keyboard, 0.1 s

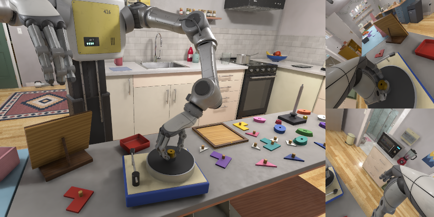R -215 81 396, 0 100 0, 66 0 -76, 104, tips 9 -10 133, 25 112 135, 7 113 135, -11 113 131. L 41 382 563, 1 100 -1, 91 0 41, 34, tips 14 -25 134, 25 -76 135, 6 -76 135, -11 -77 131. Camera 504, 1 37 93, 100 -3 0

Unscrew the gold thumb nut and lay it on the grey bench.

L> e1
